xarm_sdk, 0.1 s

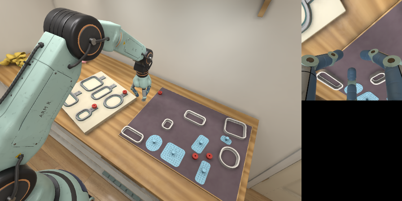R 588 12 939, 0 1 -100, 30 -96 -1, 36, tips 0 -26 146, 22 13 146, -22 13 146. Base. Camera 78 -337 1551, 60 34 -72, 53 -85 4
arm.set_servo_cartesian([588.0, 12.2, 939.2, -179.6, -0.1, 17.2])
arm.set_gripper_position(216)
arm.move_thumb(0.0, -26.4, 146.3)
arm.move_index(22.1, 13.4, 146.3)
arm.move_middle(-22.3, 13.1, 146.1)
base.move(0.0, 0.0, 0.0)

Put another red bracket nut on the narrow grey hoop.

arm.set_servo_cartesian([576.4, -51.4, 939.2, -179.6, -0.1, 34.7])
arm.set_gripper_position(217)
arm.move_thumb(0.0, -26.5, 146.4)
arm.move_index(22.0, 13.5, 146.3)
arm.move_middle(-22.4, 13.2, 146.1)
